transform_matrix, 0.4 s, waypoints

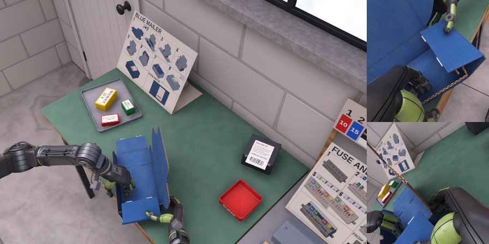R 527 -87 918, -21 94 -28, 97 17 -19, 71, tips 16 3 124, 21 90 125, 4 89 125, -12 90 121, -28 91 108. L 459 51 890, -24 2 -97, -82 52 22, 37, tips 15 -22 124, 21 -73 125, 4 -75 125, -13 -73 122, -28 -75 109. Base. Camera 236 -542 2012, 43 47 -77, 74 -67 0
right matrix: 0.131 0.968 -0.214 0.527 0.308 0.165 0.937 -0.087 0.942 -0.189 -0.277 0.918; gripper: 0.071; thumb: 0.016 0.003 0.124; index: 0.021 0.090 0.125; middle: 0.004 0.089 0.125; ring: -0.012 0.090 0.121; little: -0.028 0.091 0.108
left matrix: -0.512 -0.824 -0.244 0.459 -0.852 0.524 0.016 0.051 0.115 0.216 -0.970 0.890; gripper: 0.037; thumb: 0.015 -0.022 0.124; index: 0.021 -0.073 0.125; middle: 0.004 -0.075 0.125; ring: -0.013 -0.073 0.122; little: -0.028 -0.075 0.109
base: 0.000 0.000 0.000

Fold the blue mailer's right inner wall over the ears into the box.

right matrix: 0.124 0.970 -0.209 0.527 0.313 0.162 0.936 -0.087 0.942 -0.181 -0.283 0.914; gripper: 0.056; thumb: 0.005 0.008 0.123; little: -0.028 0.092 0.108
left matrix: -0.491 -0.845 -0.210 0.457 -0.867 0.497 0.030 0.051 0.079 0.197 -0.977 0.890; gripper: 0.028; thumb: 0.015 -0.026 0.124; index: 0.021 -0.067 0.125; middle: 0.004 -0.068 0.125; ring: -0.013 -0.067 0.122; little: -0.028 -0.070 0.109
